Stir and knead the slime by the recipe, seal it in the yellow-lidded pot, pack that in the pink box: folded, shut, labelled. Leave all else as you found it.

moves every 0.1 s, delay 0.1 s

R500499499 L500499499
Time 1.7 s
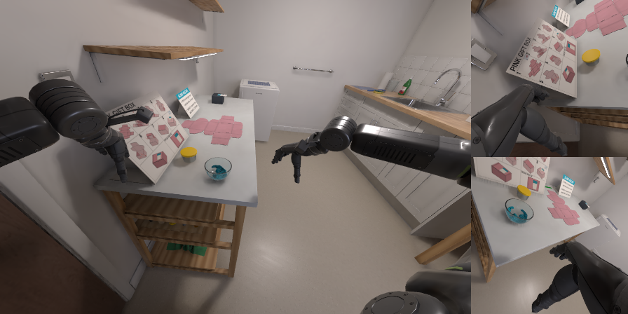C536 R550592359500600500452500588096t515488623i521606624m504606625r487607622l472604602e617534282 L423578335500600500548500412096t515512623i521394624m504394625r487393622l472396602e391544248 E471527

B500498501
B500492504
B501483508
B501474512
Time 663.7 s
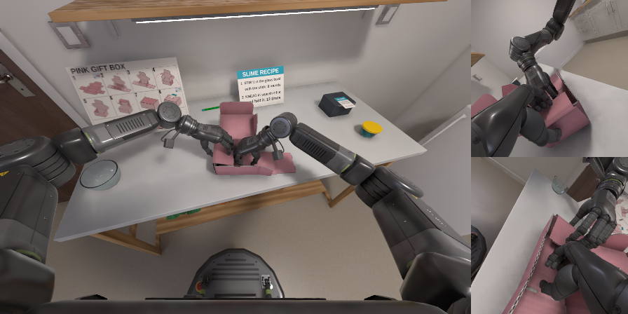C552 R508630340501600501400501510030t515523624i521566624m504569625r487573622l473574610e590591291 L482619343527596499404527504044t517482624i521424625m504422624r488421622l472419609e394568293 E500548

L503515501500501502500t500486498i500504499m500499500
L502514501500501502500t500481496i500509499m500507500r500503500l500504500
L499515501500500502500t501479495r500508500l500509500
L499512500t501479495i500509499r500508500
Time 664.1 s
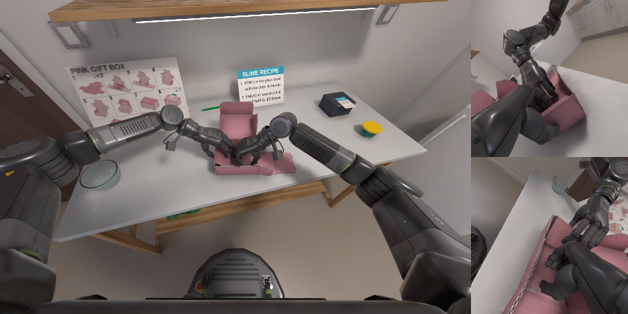C552 R508630340501600501400501510030t515523624i521566624m504569625r487573622l473574610e590591291 L481624343524597499403524504029t517474623i521432624m504428624r488424622l472423609e395569293 E500548

L502507500t501480495i499508498m500506499r500508500l500507500
Lt500490498i500503499m500502500
Lt499496500i500499500m500499500
R501500501500500500500 Lt499501501i500496501m500497501
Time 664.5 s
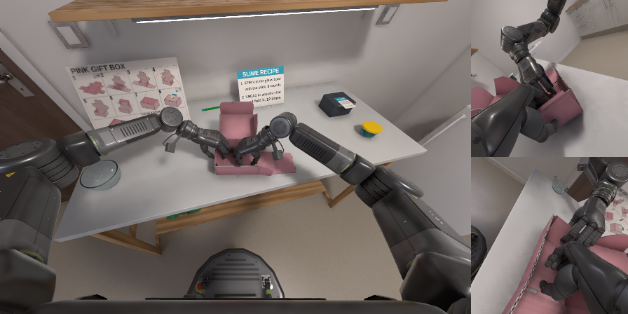C552 R508630340501600501400501510030t515522624i521566624m504569625r487573622l473574610e590591291 L480625344524597500403524504021t517470622i521435624m504433624r488432622l472429609e395569293 E500548

Lm500497501
Lt500495500i500501501m500501501r500501500l500501500
Lt500496500i500503500r500503500l500503500
hold
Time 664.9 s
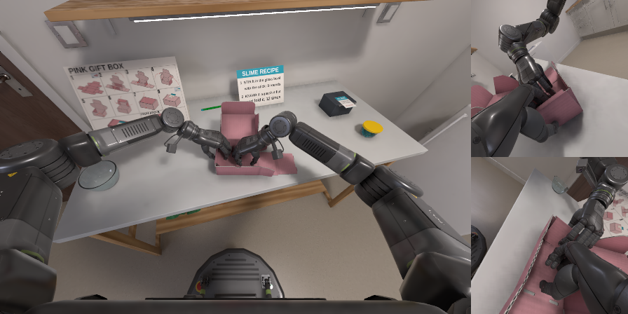C553 R508630339501600501400501509032t515523624i521570625m504571625r487573622l473574610e590591290 L481625343524597499403524504026t516472624i521432625m504431625r488433622l472431609e395570292 E500548

R500499499 Lt500494499i500504499m500503499r500504500l500504500
Lt501493499
R500499499 Lm500502500r500502499
Li500503500r500502499
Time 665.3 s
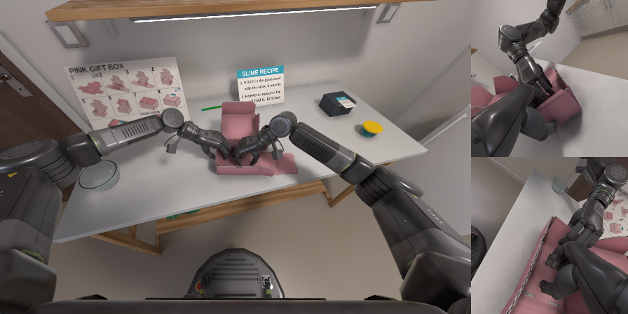C553 R508630339501600501400501510033t515523624i521571625m504572625r487573622l473574610e590591290 L481625342524597499403524504021t516469623i521434625m504434624r488435622l472434609e395570292 E500548

Ri500501500 Li500504499m500501500r500502499l501501500
Rt500499500l500501500 L500499499500500504500t500497499r500501500l501502500
Rt500498500i500502500m500501500r500501500l500502500 L499500499500500508500t500499500i500502500m500501500
Rt500497500i500503500m500502500r500502500l500503500 L500500499501500511500t500501500
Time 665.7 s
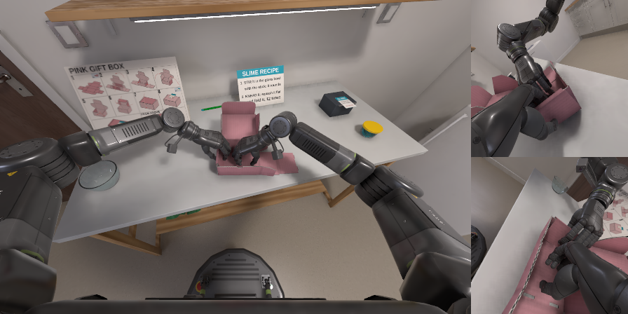C553 R508630339501600501400501510034t515522624i521572625m504572625r487573622l473575610e590591290 L481626342519598499402519504019t516468623i521435624m504434624r488436622l473436609e395568293 E500548

Rt500497500m500502500 L500500499501500512500t500502501i500500501
R501493498m500502500 L499500499l500501500
R501483497499499501500 L498501499500500500500
R501471497 L498502498t499500500
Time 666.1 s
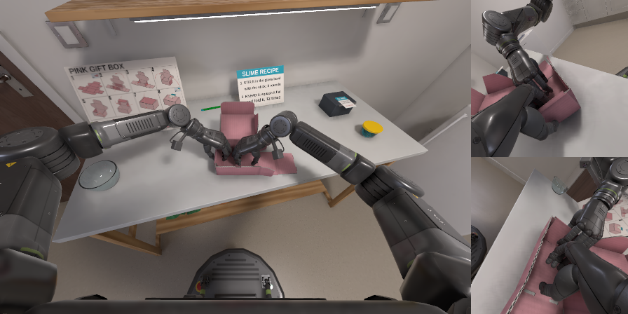C553 R508628339501600501400501510039t515520624i521574625m504574626r487575622l473577610e590590290 L480626342509600500400509504021t516471624i521434625m504435625r488436622l473437609e397564295 E500548

R500462498500500500500 Ll500501500
R500457498
R499458496
R497467493501507502500
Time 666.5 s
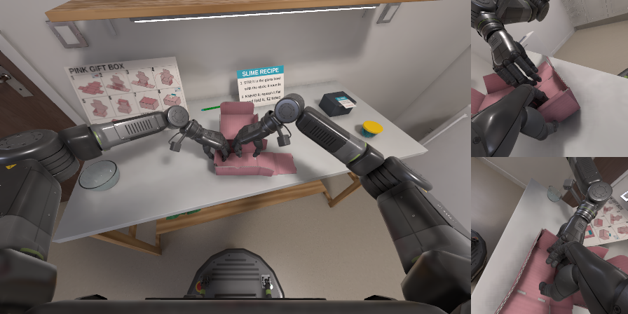C553 R508611338500600501400500509040t515520624i521574625m504575626r487575622l473577610e591583293 L480626342511599500401511504022t515471624i521434626m504435625r488436622l473438609e396565295 E500548

R495479489504517506500
R494489486505524509500 L500500499
R493493483506526511500
R491495482506527511500
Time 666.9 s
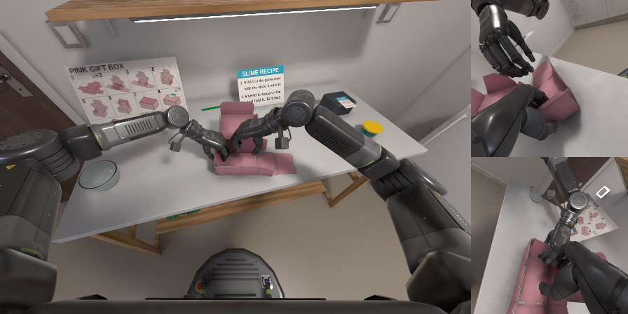C553 R505604333491599509408488538040t515520624i521574625m504575626r487575622l473577610e597585288 L480626342511599500401511504022t515471624i521434626m504435625r488436622l473438609e396565295 E500548

R490497482506528511500
R489498483506528511500
R488499485506528511500
R485500486505527509500
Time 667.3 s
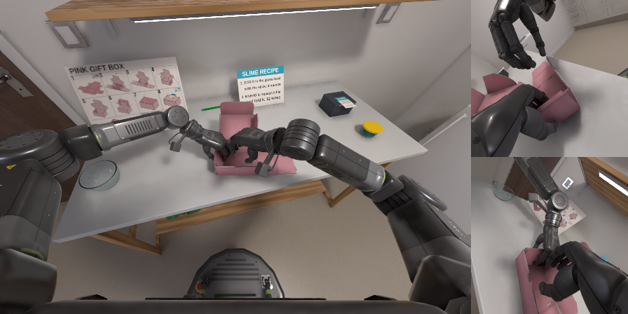C552 R500603327481596523433471568040t515520624i521574625m504575626r487575622l473577610e596595283 L480626342511599500401511504022t515471624i521434626m504435625r488436622l473438609e396565295 E500548

R480502488504525506500
R475506491504524503500
R471509493503523502500
R469511495503523501500
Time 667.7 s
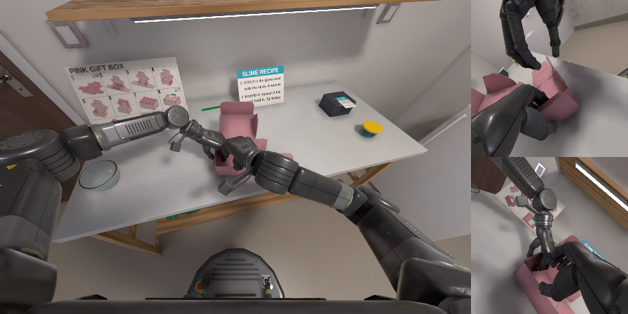C552 R491606324484593534462463585040t515520624i521574625m504575626r487575622l473577610e578606284 L480627342511599500401511504022t515471624i521434626m504435625r488436622l473438609e397565295 E500548

R469512496503523500500e440514505
R478508497502516500500
R490503499501507500500
hold
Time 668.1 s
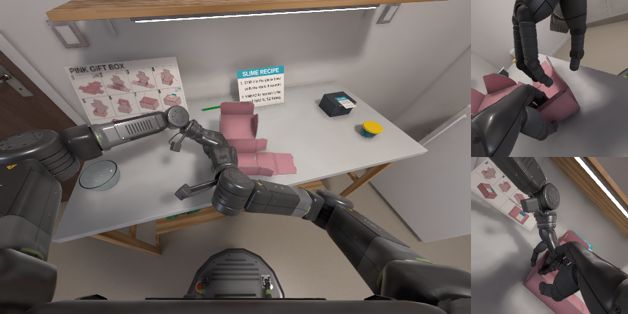C552 R483609323492592539483460590040t515520624i521574625m504575626r487575622l473577610e563610285 L480627342511599500401511504022t515471624i521434626m504435625r488436622l473438609e397565295 E500548

hold
hold
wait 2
L501498498
hold
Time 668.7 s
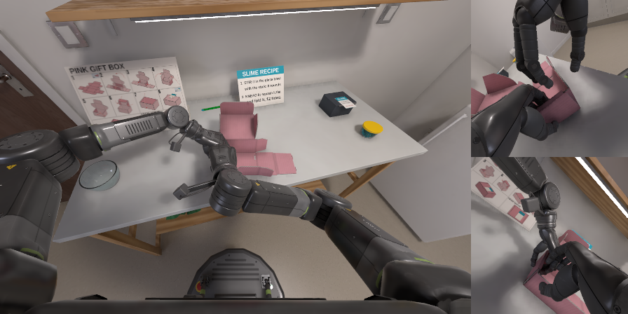C552 R482609323492592539483460590040t515520624i521574625m504575626r487575622l473577610e561610285 L480627342511599500401511504022t515472624i521434626m504435625r488436622l473438609e397565295 E500548

hold
R501505498
R501512498500501500500
R501513498 Lt500499500
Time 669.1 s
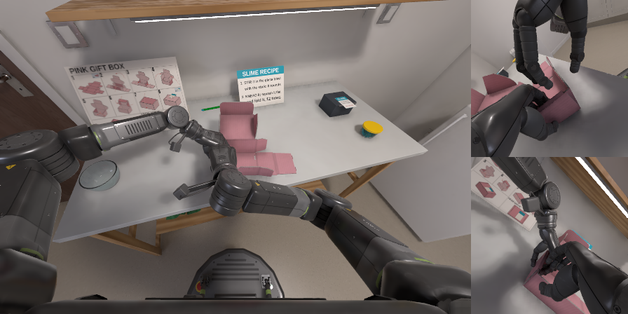C552 R482611323492592539483460590040t515520624i521574625m504575626r487575622l473577610e562612284 L480626342511599500401511504022t515472624i521434626m504435625r488436622l473438609e397565295 E500548

R501508499
R501506499
R501505499
R501504499
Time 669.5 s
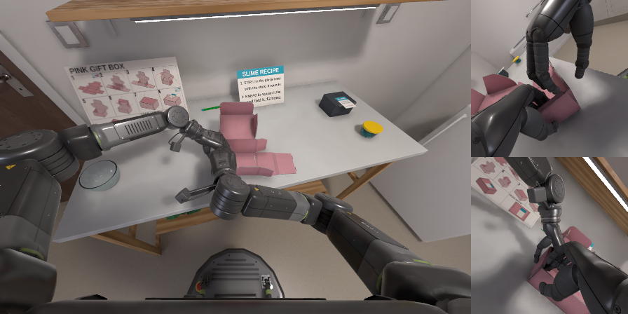C552 R482614323492592539484460590040t515520624i521574625m504575626r487575622l473577610e563613282 L480626342511599500401511504023t515472625i521434626m504435625r488436622l473438609e397565295 E500548

hold
hold
hold
R501504500 L501500499500500502500t501492498i500503499m500502500r500501500
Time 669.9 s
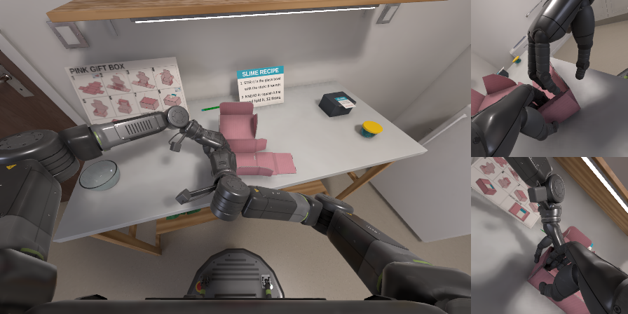C552 R482615323492591540484459590040t515520624i521575625m504575626r487575622l473577610e563613282 L480626342511599500401511504023t515472625i521434626m504435625r488436622l473438609e397565295 E500548

R501505500 Lt502483495i500508498m500504499r500502499
R501506500i500499501 L501499499500500502500t503474491i499513496m500507498r500503499
R501507500 L501499499t503473490i499513496r500503499
L501498499500501502500i499512496m500507498r500503499l500501500
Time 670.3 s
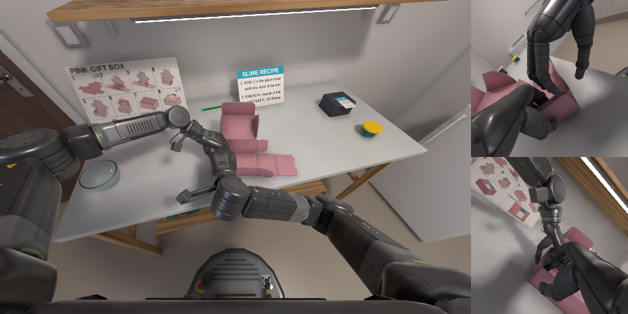C552 R482615323491591540484459590040t515520624i521575625m504575626r487575622l473577610e563613282 L480627342508600500400508504010t514464623i521439624m504438624r488438621l473438609e397565296 E500548

Ri501497500 L501498499500500503500m500507498r500504499l500502500
R502507500 L501498499500500504500t504479492i500512496
L500498499500500504500m501507497l500502500
L500499499500500504500t505477491i500512496
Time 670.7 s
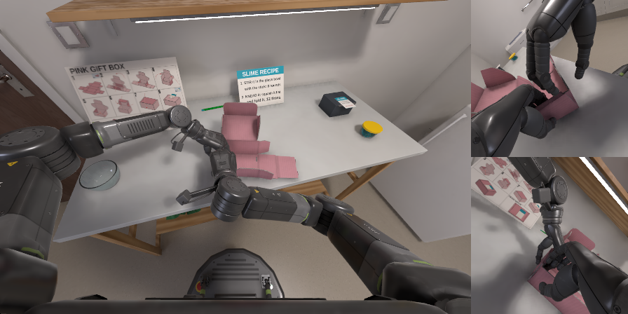C552 R482615323491591541484458590041t515519624i521576626m504575626r487575622l473577610e563613282 L480627342504600500400504504009t514464623i520441624m504440624r487439621l472439609e398564296 E500548

Ri500496500 L499499499500500504500m501508498r501504499
L499499499501500504500
Ri500495500 L499499499500500504500
L499500499500500503500
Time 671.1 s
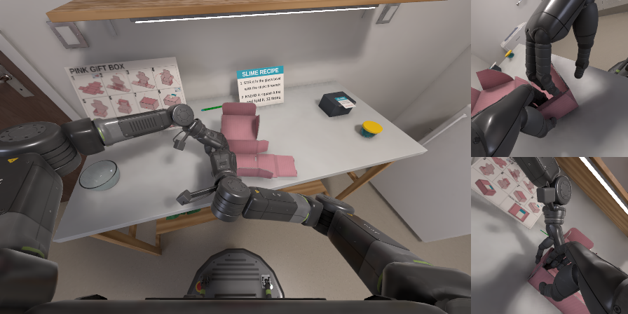C552 R482615323491591541484458589041t515519624i521576626m504575626r487575622l473577610e563613282 L479627342499600500400499505008t515463623i521440625m505440625r488440621l473440609e399561297 E500548

hold
Ri500494499
R500507500
hold
Ri500494499
Ri500493500
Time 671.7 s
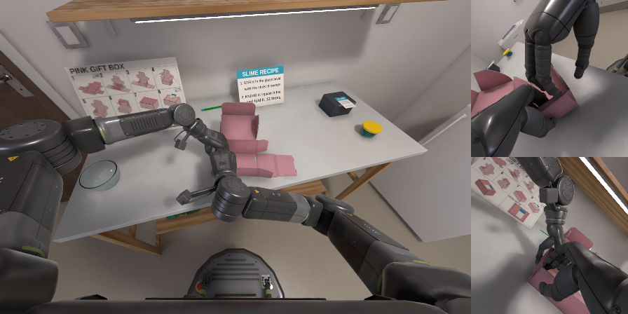C552 R482615323491591541484458589041t515519624i521575625m504575626r487575622l473577610e563613282 L479627342497600500400497505008t515464623i521440625m505440625r488440621l473440609e400561298 E500548

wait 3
Ri500493499
hold
Ri500492499
hold
hold
R501509499 Lt502488496i500506498m500504498r500501500
R501510499i500492499 Lt500501500i500501500m500501500r500501500
R501512499 Li500499500m500499500r500499500l500499500
R501513499i500491499 Lt500501500i500498500m500498500r500498500l500498500
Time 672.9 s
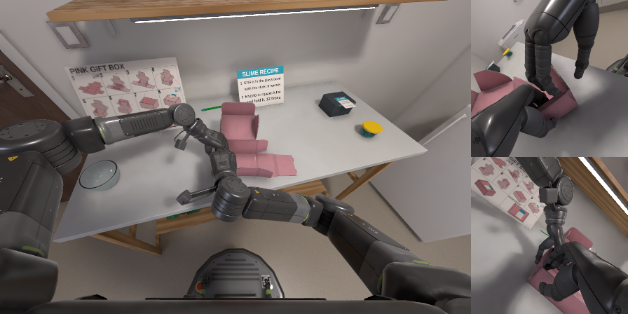C552 R482615323491591541484458589041t515519624i521576625m504575626r487575622l473577610e563613282 L479627342497600500400497505011t515465624i521440625m504440625r488440621l473440609e400561298 E500548

R501514499 L499500499
R501515500i500490499
Ri500489499 Ll500499500
Ri500488499
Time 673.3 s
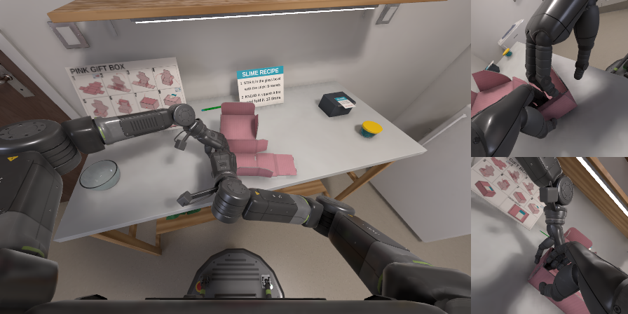C552 R482615323490590542484456589041t515519624i521577625m504575626r487575622l473577610e564614282 L479627342497600500400497505013t515466624i521438625m504438625r488438621l473438609e399561298 E500548

Ri500487499
hold
Ri500486499
hold
Ri500485498
hold
Ri499484498 L500500502
L500501502
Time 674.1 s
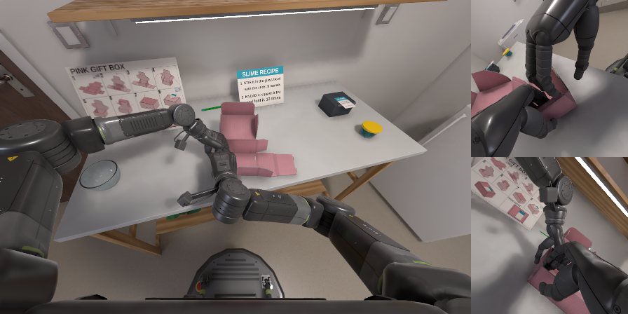C552 R482615323490590543485456588041t515519624i521577626m504575626r487575622l473577610e564614282 L479627342497600500400497505013t515466624i521437625m504438625r488438621l473438609e399561298 E500548

Ri499484498
Ri500483497
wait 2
R501515500i500482497 Lt500507500i500494500m500494500r500494500l500492500
Lt500513500i499486500m500489500r500490500l499487500
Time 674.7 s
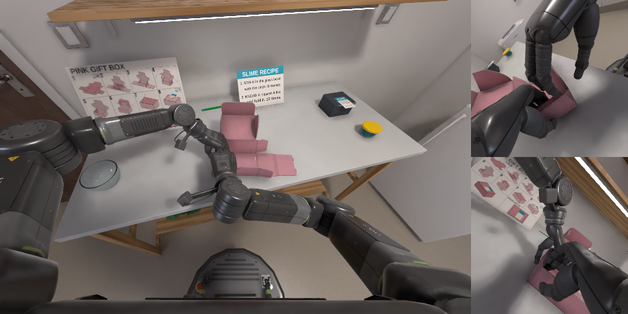C552 R482615323490590543485456588041t515519624i521576625m504575626r487575622l473577610e564614282 L479627343497600500400497505015t515467624i521437625m504437625r488437621l473436609e400561298 E500548

Lm500489500r500489500l500488500
Li500494500m500494500
Ri500482497 Lt500504500i500501500
Ri500481497 Lt500502501l500499500
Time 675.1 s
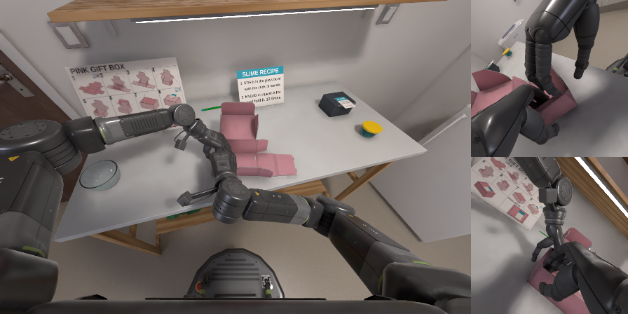C552 R482615323490590543485456588041t515519624i521576626m504575626r487575622l473577610e564614282 L479627343497600500400497505037t515478624i521426625m504427625r488427621l473425609e400561298 E500548

hold
Ri499481496
L501491501e500491501
Ri499480496 L501476501
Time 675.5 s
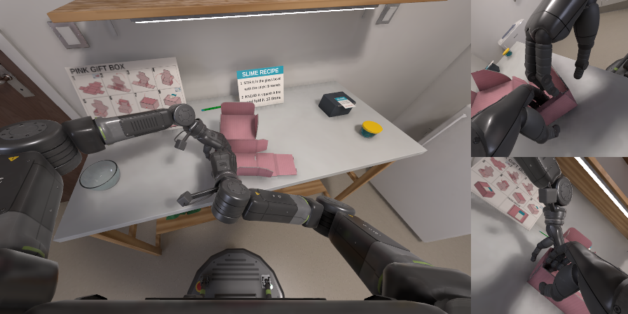C552 R482615323490590543485456588041t515519624i521575625m504575626r487575622l473577610e564614282 L479626343497600500400497505038t515480625i521427625m504427625r488426621l472424609e400560298 E500548

L500465501
L500462501
L497463499500499500500
L490465497500497499500e487483492
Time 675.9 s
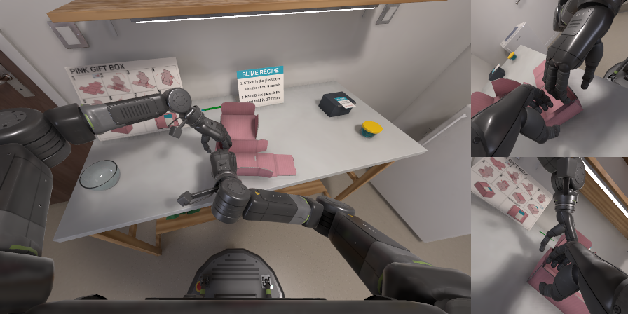C552 R482615324490590543485456588040t515519624i521575625m504575626r487575622l473577610e564614282 L479611342497600501400497504038t515480625i521427625m504427625r488426621l472424609e398553297 E500548

L477470494500494496500e474487482
Ri500480496 L462475489499491492500e459495468
L455483489497486492500e457499462
L459492493494482494500e467500467
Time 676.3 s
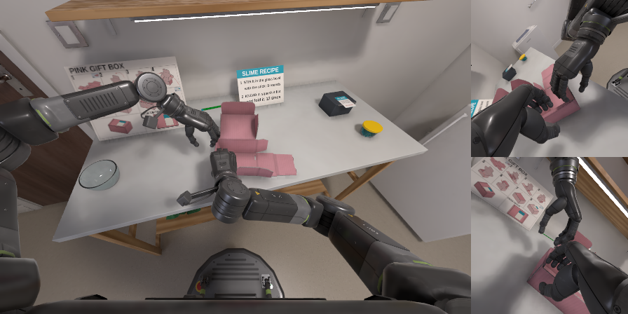C552 R482615323490590543485456588040t515519624i521575626m504575626r487575622l473577610e564614282 L465600338505600500401505491038t515480625i521427625m504427625r488426621l472424609e384549286 E500548

L468499499491478496500
Ri499479495 L475505503488475498500
L478508506486474500500
L478509507485474500500
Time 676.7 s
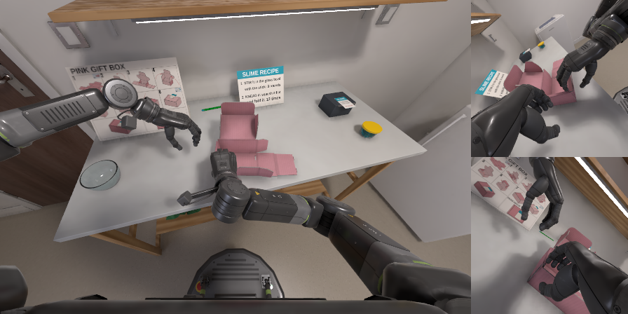C552 R482615324490590543485456588040t515519624i521575625m504575626r487575622l473577610e564614282 L453602338511599487410505457038t515480625i521427625m504427625r488426621l472424609e376550278 E500548

L482507506488479500500
L491503503
Ri499479495 L499500501499497500500
L502500500500500500500
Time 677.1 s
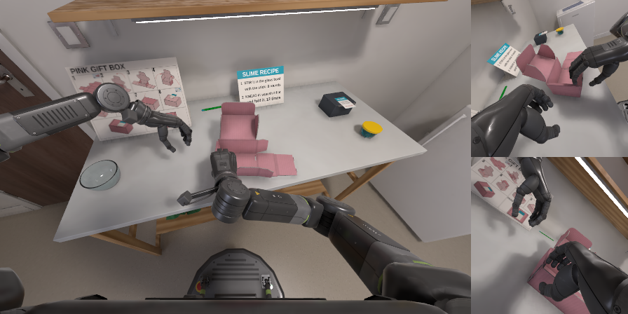C552 R482615324490590543485456588040t515519624i521575625m504575626r487575622l473577610e564614282 L449603339515597479420500440038t515480625i521427625m504427625r488426621l472424609e375550275 E500548

hold
L501500501
Li500499501
Lt500506501i500490501m500496501r500499500
Ri501478496 Lt499525500i501471497m499483500r499489501l500496500
Lt499541494i500460491m499465495r499474498l499484497
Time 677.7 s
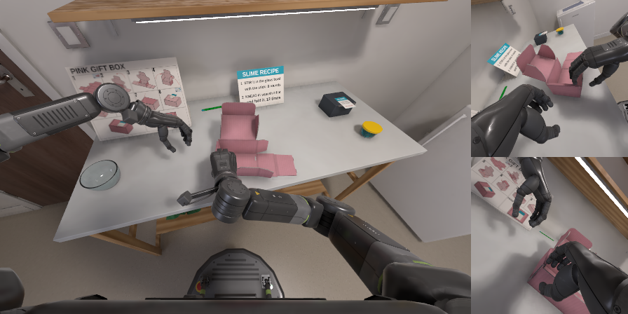C552 R482615324490590543485456588040t515519624i520575625m504575626r487575622l473577610e564614282 L449604339515597479420500440045t515483625i521422626m504425625r488426621l472424609e375550276 E500548

Lt500544486i500457483m500451485r500455489l498469490
Lt499533483i500472486r501457485l497459479
Ri499478495 Lt499518487i500483489l498468479
Lt501508492m500491494r500488493
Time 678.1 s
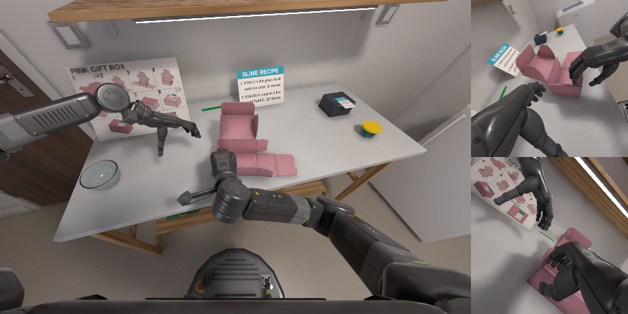C552 R482615324490590543485456588040t515519624i522575626m504575626r487575622l473577610e564614282 L449603339515597479420500441096t514531612i521375610m504376613r488379611l470386595e375550276 E500548

Ri499478494 Lt502504496r500494495l500493492
L501500501499499499500t502502498
L503503502496491493500m500499499
L506506502492483486500e493507490
